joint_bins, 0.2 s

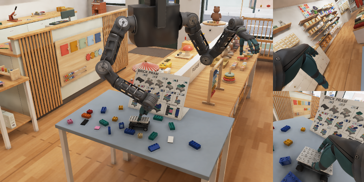R joints 32 35 -66 82 77 -100 -100, 319 -227 72, -18 -33 -93, -86 51 -1, 30, tips 17 14 124, 16 75 125, 6 45 63, -10 43 55. L joints 2 26 36 134 44 -90 -4, 449 437 467, 34 -1 -94, -94 0 -34, 96, tips 15 12 123, 21 -106 124, 4 -106 125, -13 -107 122. Torso joints 522. Base. Camera 1733 -706 959, -86 28 -42, 32 95 -2

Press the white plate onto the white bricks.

127 128 128 126 127 129 127 40 128 128 128 128 128 128 128 128 128 128 128 128 128 128 128 128 128 128 128 255 128 128 128 128 128 128 128 128 128 128 128 128 128 128 128 128
